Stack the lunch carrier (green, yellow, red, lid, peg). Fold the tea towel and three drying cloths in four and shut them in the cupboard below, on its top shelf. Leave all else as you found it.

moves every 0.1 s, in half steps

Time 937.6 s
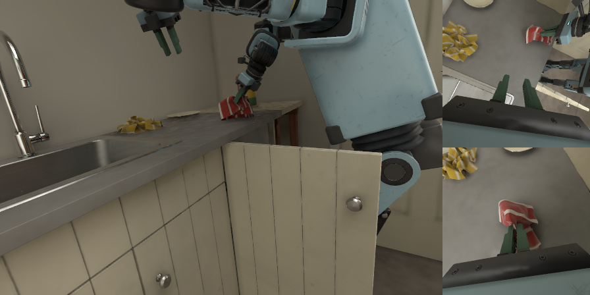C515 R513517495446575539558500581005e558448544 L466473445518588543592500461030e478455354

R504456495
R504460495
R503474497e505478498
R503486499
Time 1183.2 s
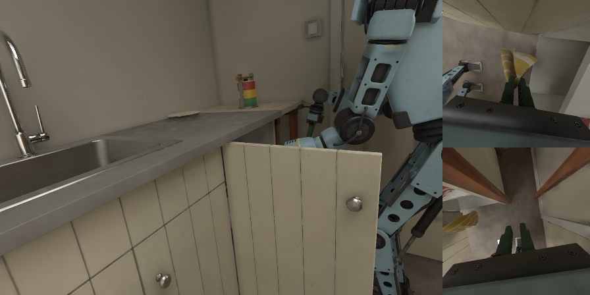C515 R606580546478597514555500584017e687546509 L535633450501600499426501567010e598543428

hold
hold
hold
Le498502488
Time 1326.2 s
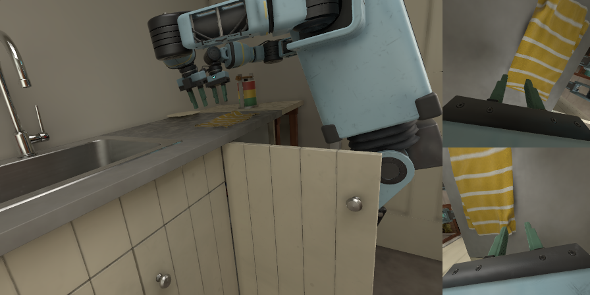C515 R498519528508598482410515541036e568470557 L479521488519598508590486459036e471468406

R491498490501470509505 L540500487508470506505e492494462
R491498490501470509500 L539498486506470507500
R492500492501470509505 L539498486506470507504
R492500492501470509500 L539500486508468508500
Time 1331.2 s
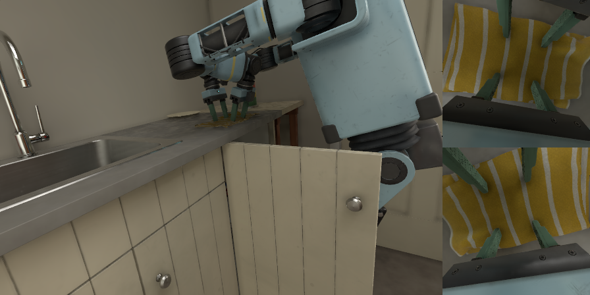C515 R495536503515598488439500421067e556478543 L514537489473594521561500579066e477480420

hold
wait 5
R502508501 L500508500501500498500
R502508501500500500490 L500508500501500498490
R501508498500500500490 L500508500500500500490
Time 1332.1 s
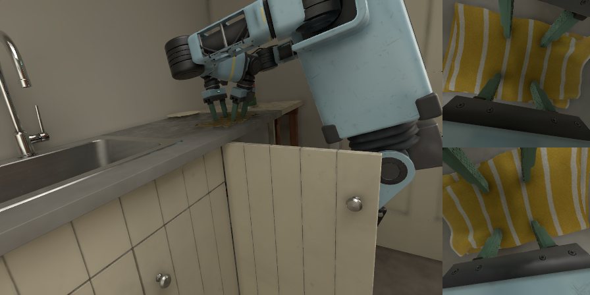C515 R495536503515598488439500421057e557478543 L514537489473594521561499579057e477480420

hold
R502508501499500497503 L500508500499500497503
R502508501499500497494 L500506500499500497495
R500508500500500500490 L498508499
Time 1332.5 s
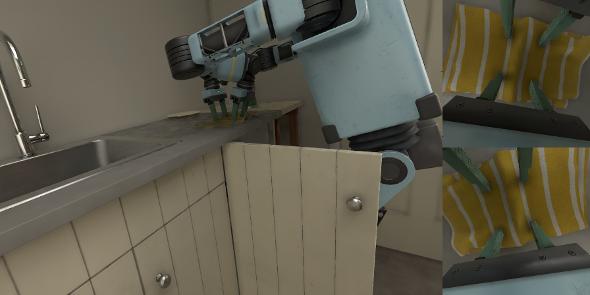C515 R495536503515598488439500421051e556478543 L514537490474594521561499579052e477480420

hold
R502508501501500498503
R502508501499500497495 L498506499500500500492
hold
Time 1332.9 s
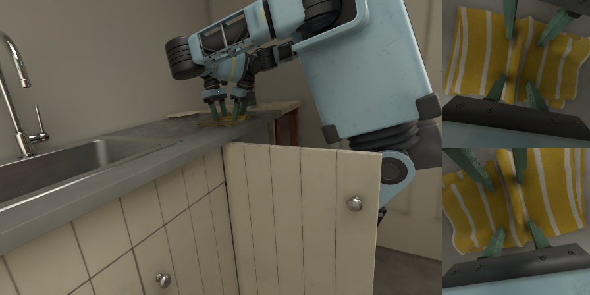C515 R495536503515598488439500421046e556478543 L514537489473594521561499579044e477480420

R500508500500500500500 L499508502
hold
R502508501500500500492 L498508499501500498493
hold
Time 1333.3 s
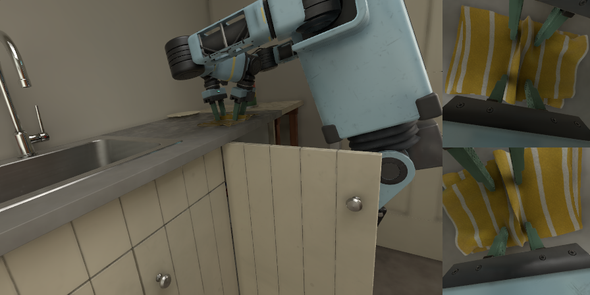C515 R495536503515598488439500421037e557478543 L514537489474594522561499579037e477480420

L498508499498500499500
hold
R499510502501500498493 L500508500500500500494
hold
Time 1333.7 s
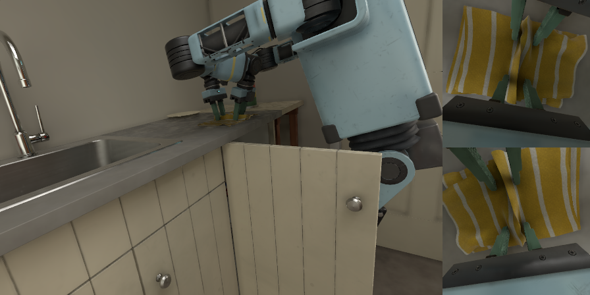C515 R495536503515598489439500421031e556478543 L514537490473594522561499579031e477480420

L498508499
R502508501
R502508501498500499493 L498508499498500499492
hold
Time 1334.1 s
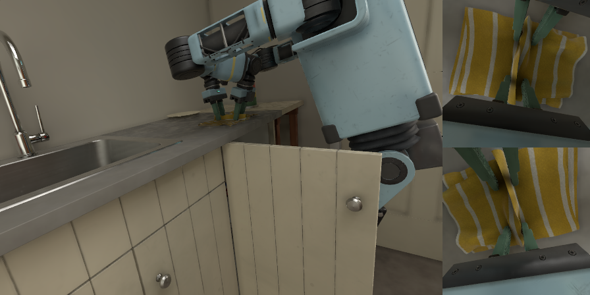C515 R495536503515598488439500421025e557479543 L514537489473594521561499579024e477480420

hold
hold
R500510500501500498493 L500508500501500498493
hold
L498508499498500499500
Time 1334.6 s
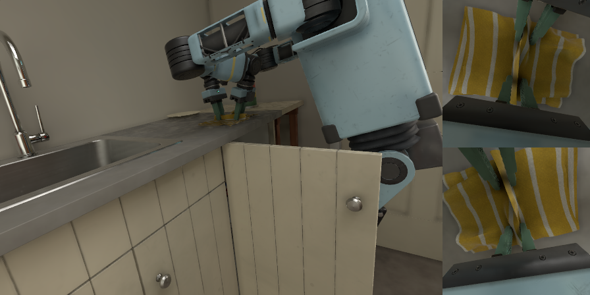C515 R495536503515598488439500421018e556479543 L514537489474594522561499579018e477480420

R501508503
R501508503500500500492 L499508502498500499493
hold
hold
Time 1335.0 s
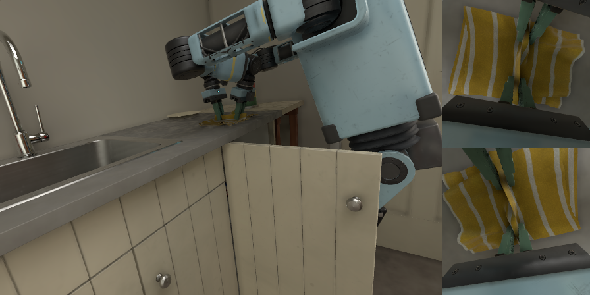C515 R495536503515598488439500421011e556479543 L514537490474594521561499579012e477480420

R502510501
R502510501500500500496 L498508499500500500495
hold
L500508500500500500503
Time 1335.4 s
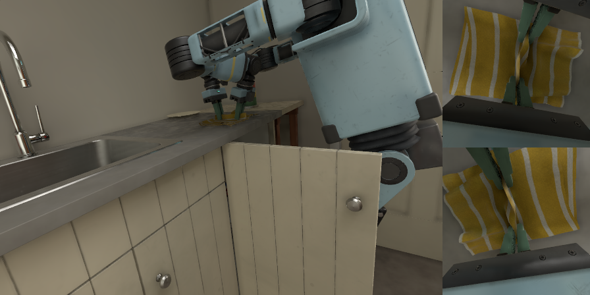C515 R495536503514598488439500421006e557479543 L514537489473594521561499579005e477480420

hold
R501508503 L500508500498500499495
hold
R501510503
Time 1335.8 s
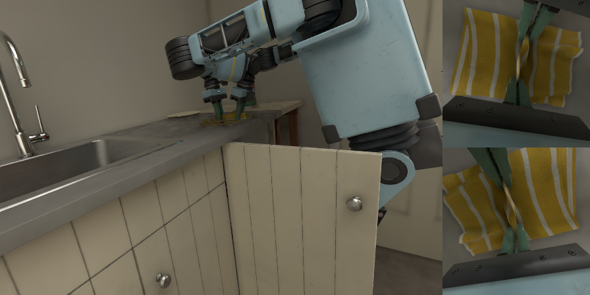C515 R495536503514598488439500421006e557479543 L514537489473594521561500579003e477480420

hold
hold
hold
L499508502
hold
hold
R501508503
hold
hold
R501510503
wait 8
R501508503
hold
R501510503
hold
hold
hold
hold
hold
hold
R501508503
hold
R501510503
hold
hold
hold
hold
hold
hold
hold
R501508503
hold
R501510503
hold
hold
hold
hold
hold
hold
hold
R501508503
hold
hold
hold
hold
hold
R501508503501500498500
hold
R501504503499500497500 L497504501
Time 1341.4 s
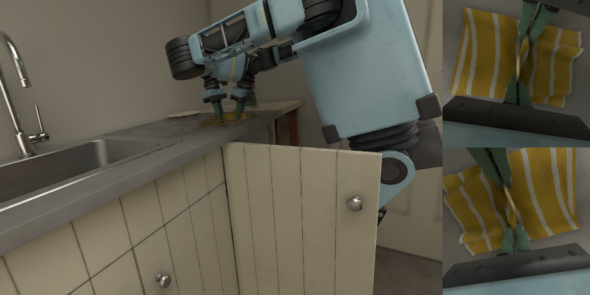C515 R495536503515598489439500421006e556479543 L514537490473594521561500579003e477480420

R501502503 L497502501
R501496503 L499496502
R502490501501500498495 L500490500
R500484500 L500484500
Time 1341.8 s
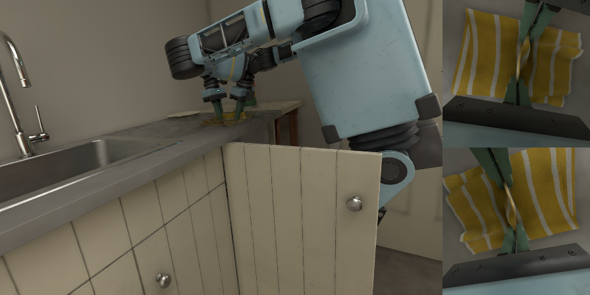C515 R495535503516598488439500421003e556478543 L514536490474594521561500579003e477479420

R500482500 L500482500
R500482500 L500480500
R500482500 L500482500
R500484500 L500484500
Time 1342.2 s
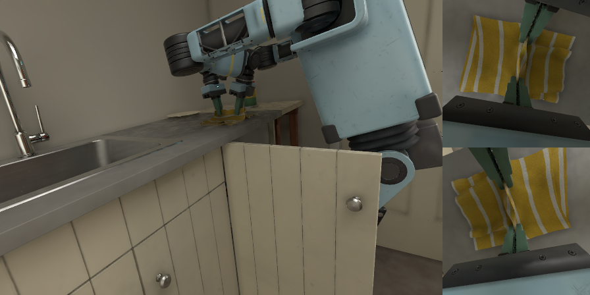C515 R495530503516598488439501421003e556476543 L513532490474594521561500579003e476477421

R500486500 L500486500
R500492500 L500490500
R500496500 L500496500
hold
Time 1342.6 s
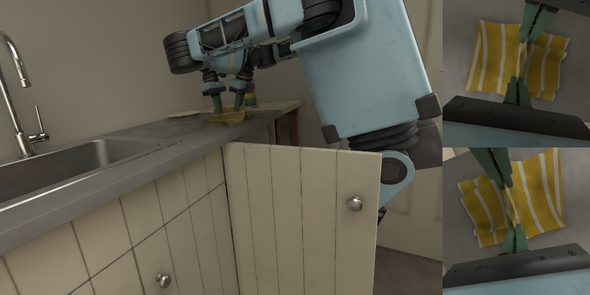C515 R496528503516598488439501421003e556475543 L513529490473594521561500579003e476476421

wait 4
L501502498
R500502500
hold
hold
hold
R500498500 L500498500
R500492500 L500492500
